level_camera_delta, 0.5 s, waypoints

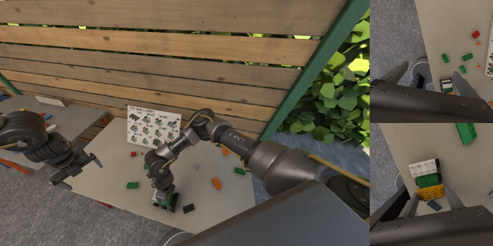R -90 707 204, 0 100 0, 27 0 96, 63. L -418 521 219, 0 100 0, 63 0 78, 110. Base. Camera 815, 0 70 72, 100 0 0

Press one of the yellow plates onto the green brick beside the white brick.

R472507500500501500489 L501500500 B500500500
